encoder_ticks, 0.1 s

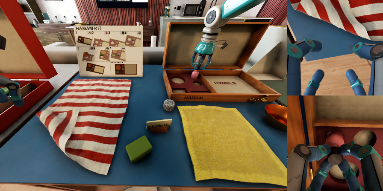R joints 82 49 -117 50 -55 57 65, 570 -429 88, 0 -1 -100, -53 85 -1, 18, tips 0 -17 123, 17 0 123, 0 14 123, -14 0 123. L joints 78 68 -88 126 -97 71 3, 360 251 171, 0 0 -100, 31 -95 0, 55, tips 0 34 123, 34 0 123, 0 -34 123, -34 0 123. Torso joints 484. Base. Head -14 42. Camera 158 -20 324, 72 -18 -67, -24 -97 0
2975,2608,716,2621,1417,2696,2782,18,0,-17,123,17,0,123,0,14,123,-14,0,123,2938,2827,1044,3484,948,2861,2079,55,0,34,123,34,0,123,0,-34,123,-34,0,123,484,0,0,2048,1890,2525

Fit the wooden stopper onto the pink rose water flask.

2976,2609,716,2621,1417,2696,2782,4,0,-16,123,16,0,123,0,13,123,-13,0,123,2938,2827,1044,3484,948,2861,2079,56,0,35,123,34,0,123,0,-34,123,-34,0,123,484,0,0,2048,1890,2525
